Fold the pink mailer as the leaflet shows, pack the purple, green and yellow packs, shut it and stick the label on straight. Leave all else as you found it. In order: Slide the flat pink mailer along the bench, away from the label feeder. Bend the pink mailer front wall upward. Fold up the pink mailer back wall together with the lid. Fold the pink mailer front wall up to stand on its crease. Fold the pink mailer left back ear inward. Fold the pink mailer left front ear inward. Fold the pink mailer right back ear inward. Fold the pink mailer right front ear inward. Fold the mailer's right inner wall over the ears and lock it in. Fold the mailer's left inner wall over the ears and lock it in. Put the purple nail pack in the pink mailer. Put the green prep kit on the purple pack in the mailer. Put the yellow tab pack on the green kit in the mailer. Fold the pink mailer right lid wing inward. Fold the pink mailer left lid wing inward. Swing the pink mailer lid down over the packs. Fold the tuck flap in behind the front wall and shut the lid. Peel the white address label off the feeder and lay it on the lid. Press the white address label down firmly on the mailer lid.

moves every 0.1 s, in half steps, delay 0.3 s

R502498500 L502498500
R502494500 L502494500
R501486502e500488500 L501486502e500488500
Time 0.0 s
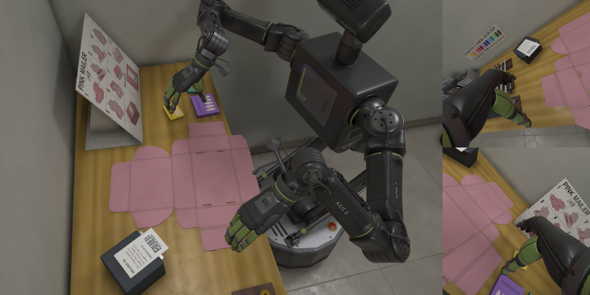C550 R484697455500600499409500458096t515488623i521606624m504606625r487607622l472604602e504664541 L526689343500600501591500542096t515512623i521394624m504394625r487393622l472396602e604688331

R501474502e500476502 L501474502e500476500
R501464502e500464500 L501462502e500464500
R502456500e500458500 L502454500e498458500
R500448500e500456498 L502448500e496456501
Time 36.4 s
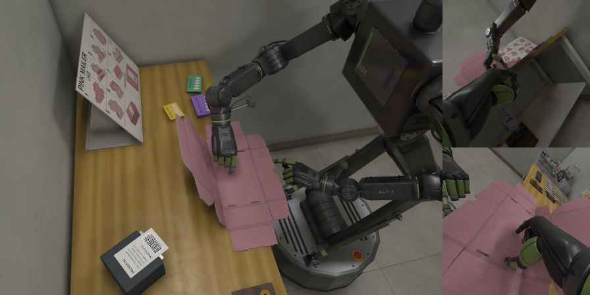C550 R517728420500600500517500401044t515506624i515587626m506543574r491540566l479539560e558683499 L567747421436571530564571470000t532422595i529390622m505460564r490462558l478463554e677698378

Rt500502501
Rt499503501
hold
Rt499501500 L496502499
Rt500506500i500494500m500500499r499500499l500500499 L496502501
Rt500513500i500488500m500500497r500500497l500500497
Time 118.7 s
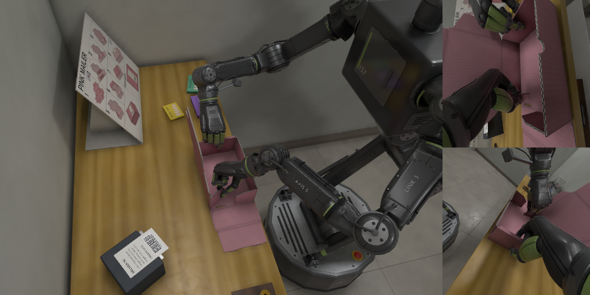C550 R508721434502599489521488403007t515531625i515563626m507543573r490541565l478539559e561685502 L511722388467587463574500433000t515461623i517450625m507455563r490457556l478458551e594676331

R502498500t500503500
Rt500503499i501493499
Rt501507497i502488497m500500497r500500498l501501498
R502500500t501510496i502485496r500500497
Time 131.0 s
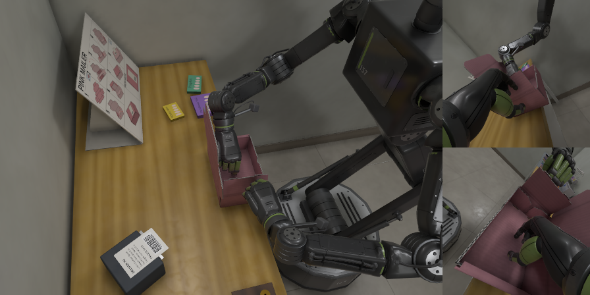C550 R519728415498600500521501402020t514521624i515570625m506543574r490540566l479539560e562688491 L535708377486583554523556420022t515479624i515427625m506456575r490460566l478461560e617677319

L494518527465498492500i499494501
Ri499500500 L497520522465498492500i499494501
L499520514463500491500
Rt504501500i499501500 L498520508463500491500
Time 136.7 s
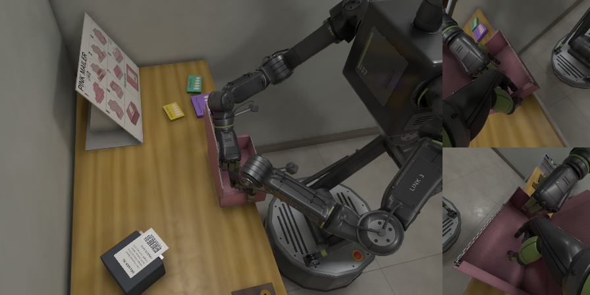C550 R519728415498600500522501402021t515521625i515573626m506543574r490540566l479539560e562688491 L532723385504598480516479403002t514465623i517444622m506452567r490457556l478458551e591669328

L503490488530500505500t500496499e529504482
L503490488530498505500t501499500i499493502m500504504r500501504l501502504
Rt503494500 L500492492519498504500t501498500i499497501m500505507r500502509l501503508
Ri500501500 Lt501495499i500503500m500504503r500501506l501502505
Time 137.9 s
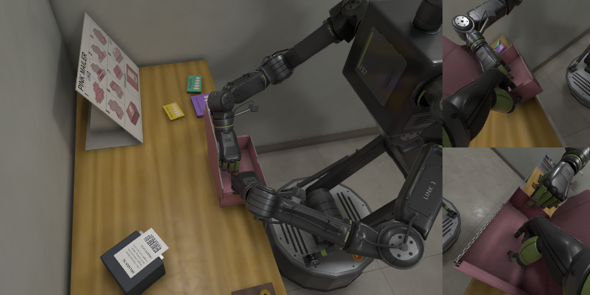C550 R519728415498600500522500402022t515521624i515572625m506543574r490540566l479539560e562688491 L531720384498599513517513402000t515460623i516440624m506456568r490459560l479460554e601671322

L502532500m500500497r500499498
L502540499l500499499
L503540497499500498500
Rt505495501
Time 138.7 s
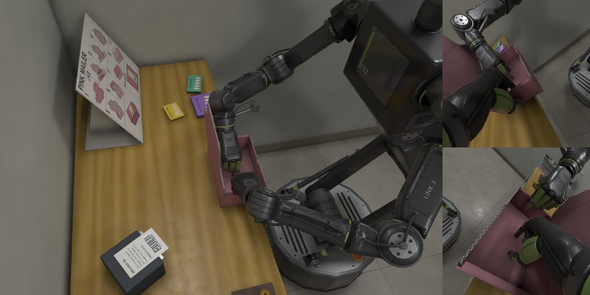C550 R519728415498600500522501402022t513522625i515574625m506543574r490540566l479539560e562688491 L531722384496599515516515403000t516464623i517444624m506453562r490457556l478458551e601673324

Rt507495500 Lt500495499i500499500m500502502r500500501
Lt500493498i500501500l501500501
Ri500498499 Lt500491497i500502499
Li500502499
Lt500492498r499499499l500500499
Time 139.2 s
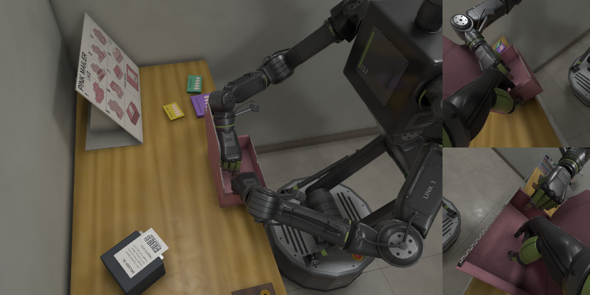C550 R519728415498600500522500402022t514521625i515573626m506543574r490540566l479539560e562688491 L531722385496599515516515403001t516465624i516443623m506454561r490457556l478458551e601673324

Lt500490497i500503499
R501520506t502499501 Lt501488497i501505499
R502490509 L506528493497500493500t501482493i502511496
R502452511t501500501i501497500 L505520495495500495500t501480492i502512495
R500418518t499501500i500499500 L505512497493500494500t502480492i502513495m500501502
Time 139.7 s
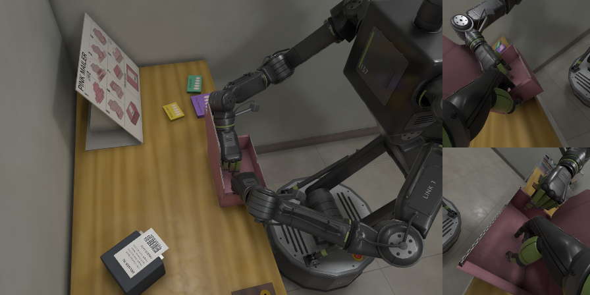C550 R519728415498600500522500402025t518518624i515573625m506543574r490540566l479539560e562688491 L531722385496599515516515403001t516465624i516443623m506454561r490457556l478458551e601673324

R503410533t497503499 L504502499493500494500
R501432556496502499500t496503499i499501500 L504494501495500497500m500501502
R497456573492506498500 L503488503495500497500i503515494
R495490575490506498500 L503486503t502480493
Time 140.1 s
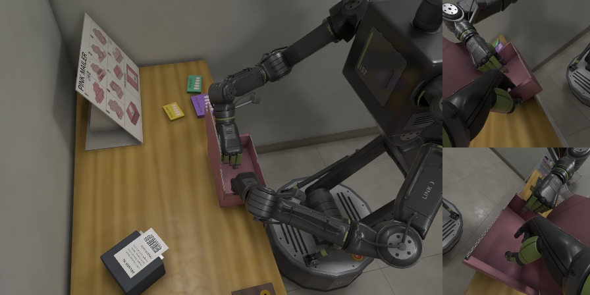C550 R520719418499600500521501402024t519518625i516571625m506543574r490540566l479539560e560686494 L531722384498599512516512402000t516463623i516444623m506454561r489457556l478458551e601672323

R493516564490506498500t500503500i500497500
R495534540t500504500i500496500
R499538514t500504500
R500538500t500504500i500496500
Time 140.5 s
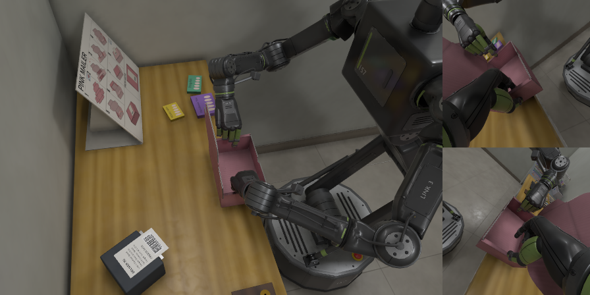C550 R519709431500600495518496402021t515521624i515572625m506543574r490540566l479539560e562685506 L531720384500600508516508402000t516463624i517444624m506455562r489457556l478458551e599671323

R502534499t500504500i500496500
R502522499i500496500
Rt500504500i500496500
Ri500496500
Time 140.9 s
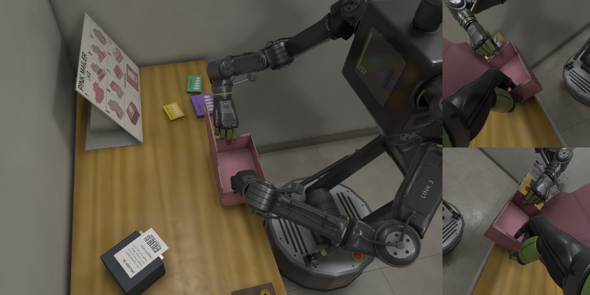C550 R518717436501600493517493402015t515525624i515568625m506543574r490540566l479539560e566687509 L531720384500600508516508402000t516462624i517443624m506455562r489457556l478458551e599671323

Rt499504500i500496500
Rt499504500i500495500
Rt500504500i501495500 L500498502
R489500504t500504500i500497500 L491498504500498500500
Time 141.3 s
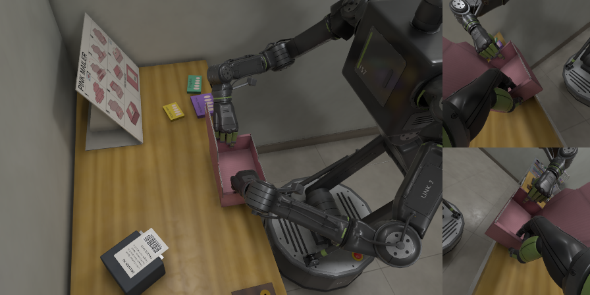C550 R518720436500600493517493402009t515530624i515564625m506543573r490540566l479539560e567687509 L531720384500600508516508402000t516462624i517443624m506455562r489457556l478458551e599671323

R473500508500498500500t500504500i500501500 L480498508500496500500
R465500510500496500500t500504500 L473498510500494500500
R463498510500496500500t500504500 L473498510
R463500508500496500500t500504500m500500501 L473498510500496500500
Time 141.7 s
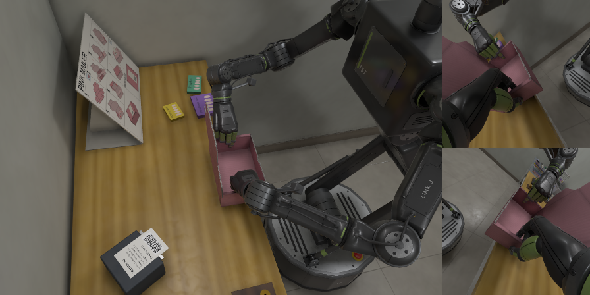C550 R517720436500600493517493402002t515534624i516560626m506543573r490540566l479539560e566687509 L531720384500600508517508402000t516462624i517443624m506455562r489457556l478458551e599671324

R466500506500494500500t500498500 L473498508500496500500t501484494i501514495
R478498505t500481499i499512499 L484498507500496500500t500493498i500506498
Rt500478499i499514499 L495496503t500501500i500499500
R502496500t500485500i500511500 Lt501503500i501497500
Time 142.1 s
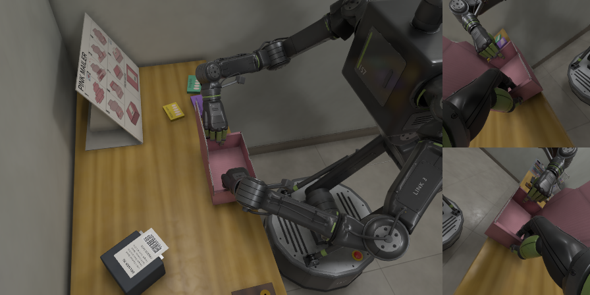C550 R509720438501600494519494402000t515538624i515562626m506543573r490540566l479539560e561684505 L524720386500600507520507402000t516462624i517443624m506455562r489457556l478458551e594671327

Rt500496500i500503500 L502494500t501504500i501495500
R502496500i500498500 L502494500t500515500i500485501m500501504r500502503l500501503
R502496500t500502500 Li498487501m500501506r500501503
R500494500 L502496500t499510500i498492501m500500506r500502507l501502506
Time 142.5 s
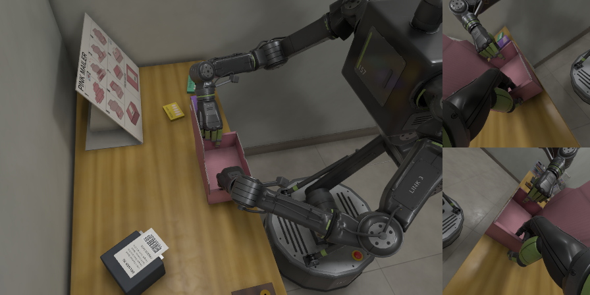C550 R506720439501600494521494402024t515519624i515574625m506543574r490540566l479539560e559682504 L522720387500600507522507403001t516465625i517441624m506455563r489457556l478458551e592671329

L502496500m500500506r500500504l501501504
R502496500 L502496500m500500505r500501503l500500503
R504492501 L502494500m500501504r500500502l500500502
R504462501506500501500 L504462501494500501500m500500502
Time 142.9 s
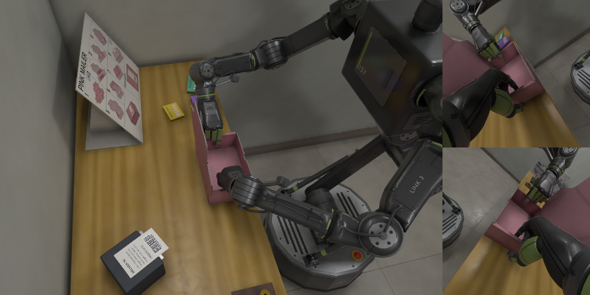C550 R506720439501600494521494402022t515521624i515573625m506543574r490540566l479539560e559682504 L522720387499600507522507403021t515478625i516428625m506456568r490458560l478460554e592671328

R505424503512500503500 L504424501488500499500m500500502r500500502
R515410522512500503500 L515408487488500497500r500500502l501500501
R525418543 L528414469e506456464
R521448536 L522444474r500501501l501500501
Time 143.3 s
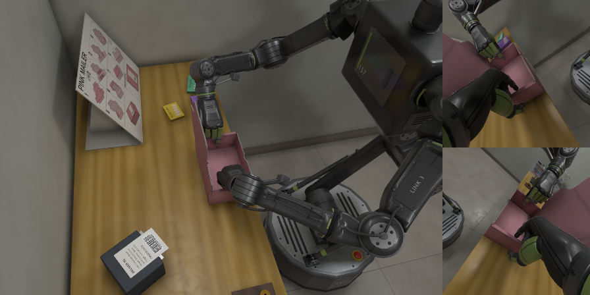C550 R506716439501600495521495402022t515521624i515573625m506543574r490540566l479539560e558681504 L522716387499600506522506403022t515479625i515428626m506456573r490459564l478460558e592670328

R509480514 L510480490r500501501
hold
R498500500500500500500 L500500500
hold
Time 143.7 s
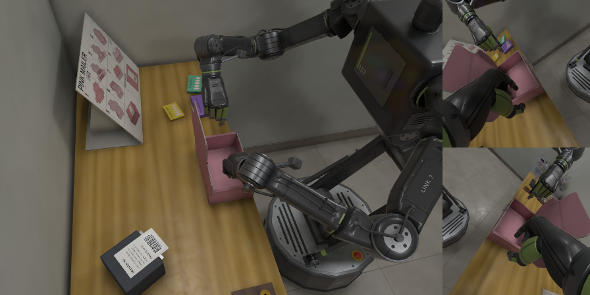C550 R510700445499600500521500402022t515521624i515573625m506543574r490540566l479539560e556677510 L526699382500600500522500402022t515479625i515428626m506456574r490459565l479460559e592661322

hold
R504496501
R506496501 L505496503
R506496501
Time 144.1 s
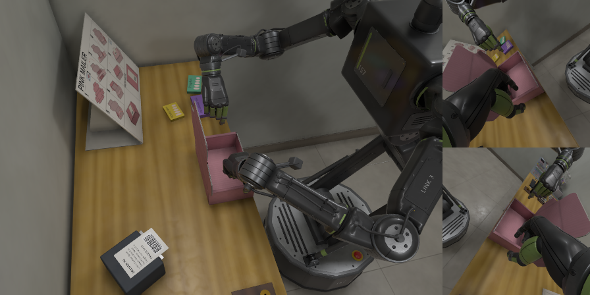C550 R509700445500600500521500402022t515521624i515573625m506543574r490540566l479539560e556677510 L526699382501600501522500402022t515479625i515428626m506456574r490460566l479460559e592661322

hold
hold
Li500499500
Lt500503500i500495501m500500503
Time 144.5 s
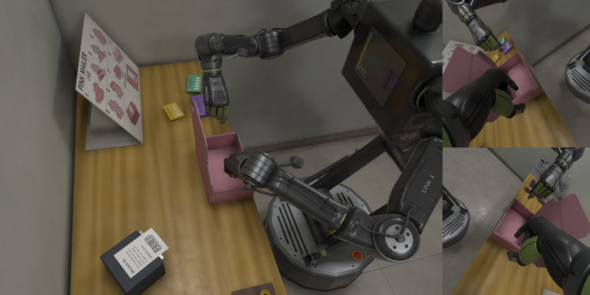C550 R510699445500600500521500402022t515521624i515573625m506543574r490540566l479539560e557677511 L526699383501600501522500402022t515479625i515428626m506456574r490460566l479460559e593661321

Lt500512502i501485502m499500517r500503509l500502504
Lt500524501i502478501m498481540r499490538l501502523
Lt500528498i505474498m498450545r497462554l498480545
Lt500521497i505481497m499440532r498436544l491445542
Lt500512497m500462512r499447519l492440521
Lm500480501r500468501l495455498
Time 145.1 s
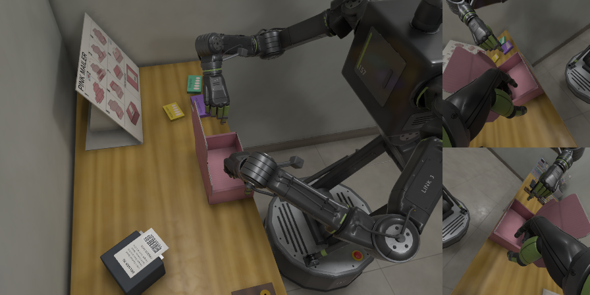C550 R510699445500600500521500402022t515521624i515573625m506543574r490540566l479539560e557677511 L526699383501600501522500402041t515491626i516413628m505455594r490463579l479464566e593661321

Lm500492499r500487498l501483494
Ll501492496
Rt500497501i500504501m500500503 Lr500497499l500496498
Rt500488502i501512502m499504520r500497509l500500502
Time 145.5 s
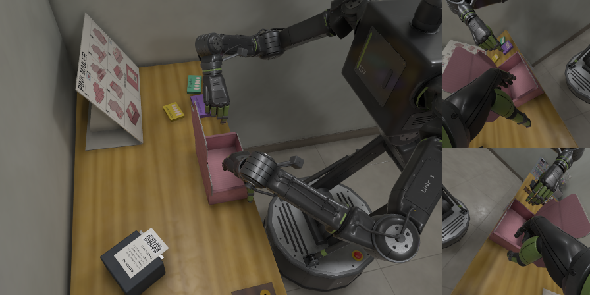C550 R510699445500600500521500402022t515521624i515573625m506543574r490540566l479539560e557677511 L526699383501600501522500402096t515512623i521395625m504399626r488400623l471404607e593661321

Rt500476501i503524501m498525542r499505534l501499522
Rt500472498i505526498m496549545r497543554l498520545
Rt500478497i505518498m499557530r498561545l491554543
Ri503510497m500536509r499556520l492560522
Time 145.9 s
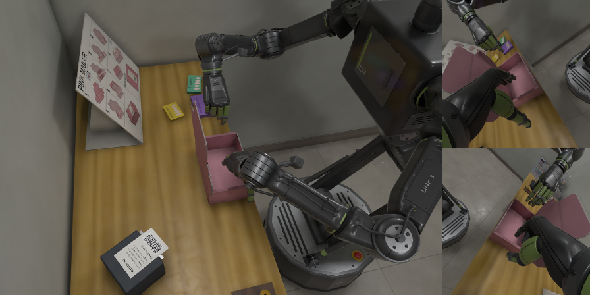C550 R510699445500600500521500402028t515517625i515578626m506543580r490539568l479539560e557677511 L526699383501600501522500402096t515512623i521395625m504394625r487394622l472396602e593661321

Rm501520500r499528502l494545498
Ri501502499r500514498l501517494
R501498502500502500500l501508496 Lt500495501i500504501m500505500r500505500l500503502
R496498516500514502500 L504498493507488497500t500488502i500512501m500512500r500512500l501509505
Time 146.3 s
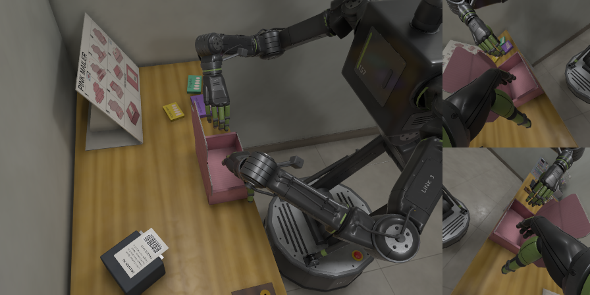C550 R510699445500600500521500402096t515489623i521603625m504599626r488593624l472584610e557677511 L526699383501600501522500402096t515513623i521395625m504394625r487393622l472396602e593661321

R493498531501530502500 L504498484512474494500t500486501i500511500m500512500r500512500
R493498537501538502500 L504498481514468493500t500487500i500508499m500512500r500512500l501509504
R491498537501538502500 L504498481516466493500t500494500i500504499m499500500r500505500l500505502
R491500537501538502500 L505498479516466493500t500494500m500504500r500506500l500506502
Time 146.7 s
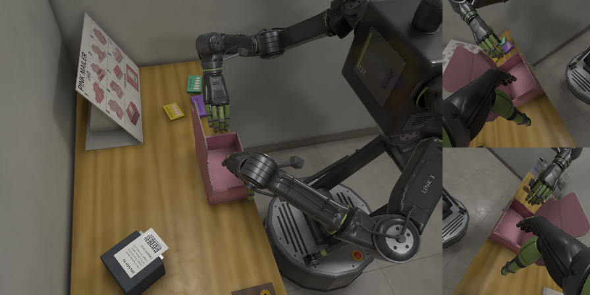C550 R510699446499600500517500401096t515488623i521606624m504606625r488606622l472603603e557677512 L526699382502600503525502403093t515507624i521401626m504399625r488399622l472399604e594661321

R489500539503538503500 L505500479516468493500t500497500i500504500m500504500
R491500539503538503500 L504500481516468493500t500498500m500505500
R491498539501538504500 L504500481516466493500t500498500m500501500
R491498537501538504500 L504498481516466493500t500490500i500506500m500502500
